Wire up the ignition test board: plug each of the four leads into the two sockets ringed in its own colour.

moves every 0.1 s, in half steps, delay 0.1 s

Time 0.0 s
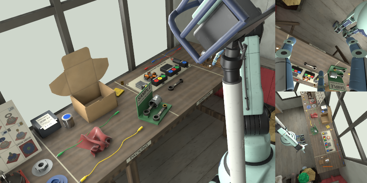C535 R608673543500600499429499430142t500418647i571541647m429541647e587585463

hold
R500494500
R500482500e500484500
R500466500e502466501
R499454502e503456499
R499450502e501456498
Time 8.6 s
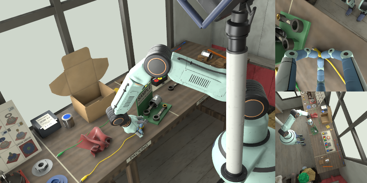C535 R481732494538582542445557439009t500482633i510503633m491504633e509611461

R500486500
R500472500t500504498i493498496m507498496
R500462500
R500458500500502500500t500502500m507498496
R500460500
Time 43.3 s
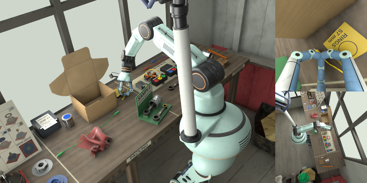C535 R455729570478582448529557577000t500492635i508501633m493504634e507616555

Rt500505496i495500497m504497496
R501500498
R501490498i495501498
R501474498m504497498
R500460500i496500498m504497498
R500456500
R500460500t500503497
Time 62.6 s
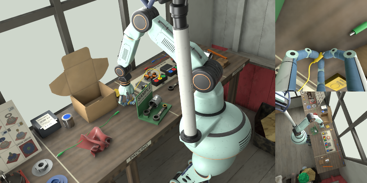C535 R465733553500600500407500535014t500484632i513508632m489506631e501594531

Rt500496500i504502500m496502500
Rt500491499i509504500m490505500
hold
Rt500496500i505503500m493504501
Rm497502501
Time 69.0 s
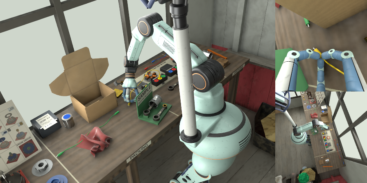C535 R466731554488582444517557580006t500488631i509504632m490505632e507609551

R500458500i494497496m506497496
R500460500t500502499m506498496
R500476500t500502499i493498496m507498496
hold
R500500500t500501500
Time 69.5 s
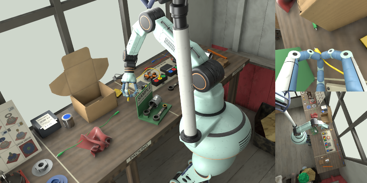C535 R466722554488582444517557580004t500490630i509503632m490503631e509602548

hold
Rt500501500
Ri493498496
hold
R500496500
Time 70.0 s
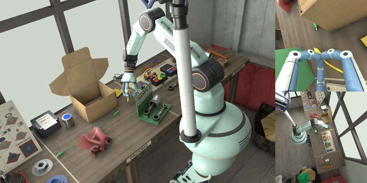C535 R466722554488582444517557580003t500491630i509503632m490503632e509602548

R500488500504500497500m507498496
R500476500507500495500t500501500
R500460500513500489500
R504450502521500479500
R510452508528504470500
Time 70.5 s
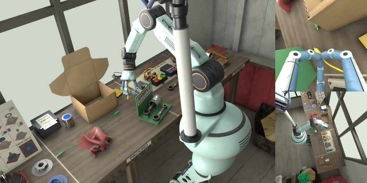C535 R466717554492585448519552583003t500491630i509503632m490503632e510597545

R520458518534510464500
R533454532541518463500
R545450543546522466500
R554448548549524470500
R555450549549526472500
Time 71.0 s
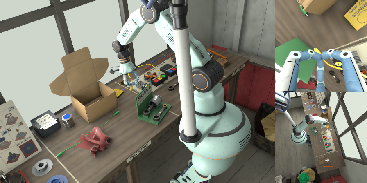C535 R474704562516596479541513591003t500491630i509503632m490503632e513585533

R554454548550526475500
R550462546551524478500
R544474540553522479500
R537488532552518481500
R529506523550512484500
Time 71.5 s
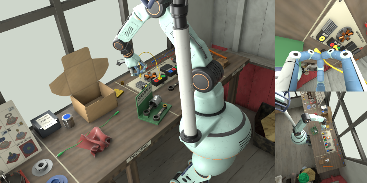C535 R488692575536591518557463573003t500491630i509503632m490503632e517577525

R521526516542506486500
R514548512533500486500
R508562507524498486500
R504562502515498490500
R503552499508498493500
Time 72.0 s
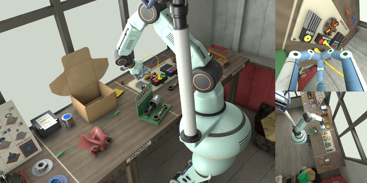C535 R494700581549574546554433551003t500491630i509503632m490503632e508584525

R503536499
R500520500501500498500
R500508500
hold
hold
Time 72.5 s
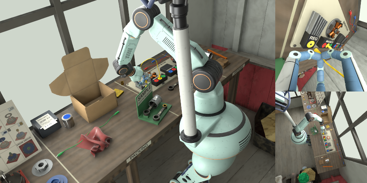C535 R494709581551571549551429549003t500491630i509503632m490503632e503590527

R498516499
R496530498501502503500
R502526501
R508514502499500502500
R515510502
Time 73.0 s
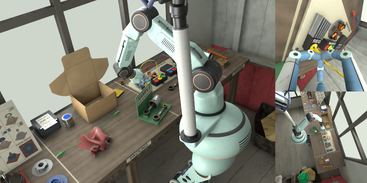C535 R494713581551571549552429548003t500491630i509503632m490503632e501593529

R513508501
R506510501
R500510500
R497512501
R497510501
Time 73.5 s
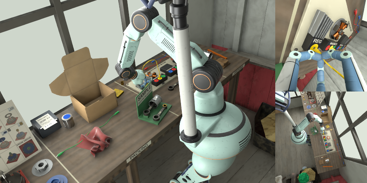C535 R496715581550571549552430549002t500492629i508504632m491504632e501594530

R498508499
Rm507497496
hold
hold
R502512501t500502499i490495493m510495493
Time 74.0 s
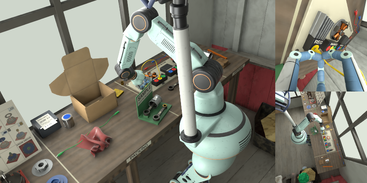C535 R496716581550571549552430549003t500493629i509504632m491505632e500594530

R502516501t500503499i489494492m511494492
R502518501
R501516503
Ri488493492
R502514501
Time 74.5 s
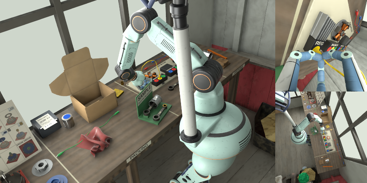C535 R496717581550571549552430549002t500494629i509505632m491505632e500595530

hold
hold
R502504501
R502494501m512493492
R502486501t500502499
R502482501
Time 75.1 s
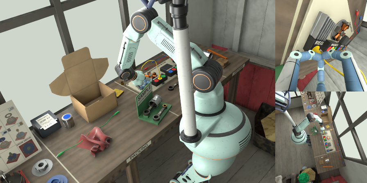C535 R496716581550571549552430549002t500492630i508503633m491503632e500595530

R500486500t500505498i488495491
Ri488495491
hold
hold
Rt500502499i493497496m508498496
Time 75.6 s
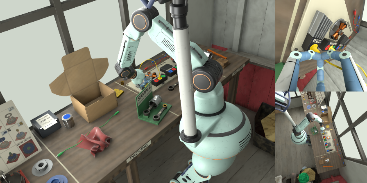C535 R496714581550571549552430549000t500492631i506503632m492502632e501593529

Rt500501500i495498497m506499497
hold
hold
hold
Rt500497500i500501498m501502498
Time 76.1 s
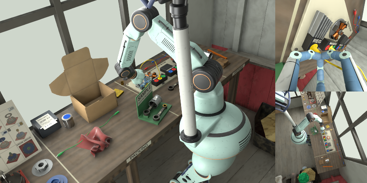C535 R496714581550571549552430549000t500492631i507503632m492502633e501593529

R500498500t500491501i507505499m494506499
Rt500487502i511507500m490508500
R500500500m490508500
Rm493505501
Ri503502501m497502501
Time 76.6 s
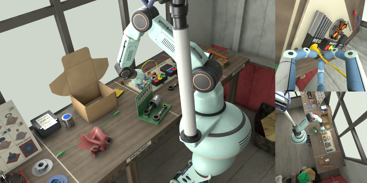C535 R496714581550571549552430549023t500480633i516509632m483509632e501593529

hold
R498496499
R497488496501500503500m501500500
R491476491500500504500
R481456480500498509500
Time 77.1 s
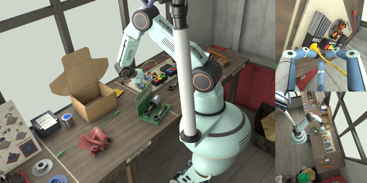C535 R495712580550572549553430549027t500478633i518510633m481511633e502592529

R470440467498498515500
R455436450494496519500
R441442438489496519500
R429460426484496521500
R420474417479496522500
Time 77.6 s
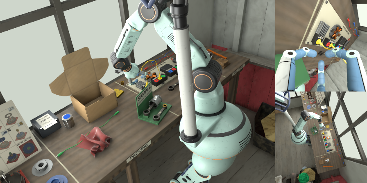C535 R485699570538580547560440553026t500478633i518510633m482511633e510579518

R415488410475496520500
R411496408472496521500
R411500408470498522500
R410502407468498521500
R411502408468498521500
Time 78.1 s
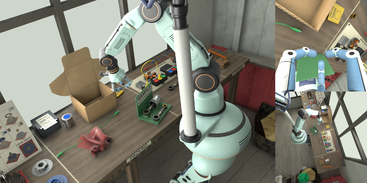C535 R459695543518595526568469566026t500478633i518510633m482511633e510576510

R411504408467498523500
R413504409467498523500
R413504409468498526500
R411506408468500526500
R411506408466500525500
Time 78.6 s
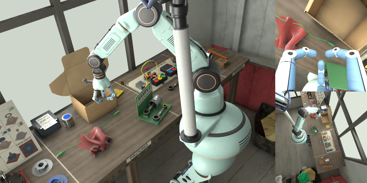C535 R435696517497600497570504572026t500478633i518510633m482511633e505579506

R412510411468498526500
R412514411469498527500
R414518412472500526500
R413524413478500524500
R410532414480498523500
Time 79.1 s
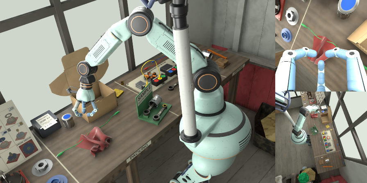C535 R411699491475593471564538567026t500478633i518510633m482511633e496586503

R411540417484498521500
R420550426486500517500
R434556438488500514500
R453556456492500510500
R470552472494502506500
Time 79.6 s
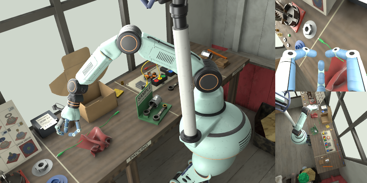C535 R390711471463584460557555562026t500478633i518510633m482511633e483602497

R483538486
R492522493
R497512496
hold
R500500500
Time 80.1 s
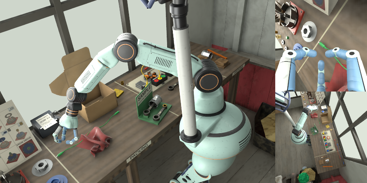C535 R387718468461582459556557560026t500478633i518510633m482511633e478610495

hold
R496502498
R489512491
R480526487
R479544484
R480554487
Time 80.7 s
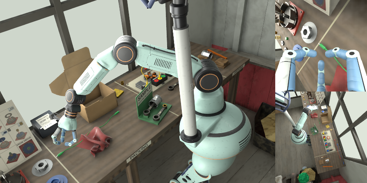C535 R385719467461582459556557560026t500478633i518510633m482511633e477614494

R487550491
R492540493
R496526498
R500518500
hold
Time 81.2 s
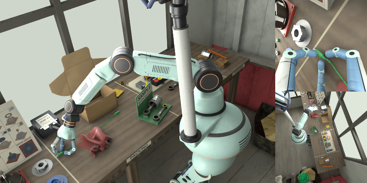C535 R381732464461582459556557560026t500478633i518510633m482510633e473624492

hold
hold
R497508496499502502500t500506499i496498500m505499500
R497510496
R497510496i495498500
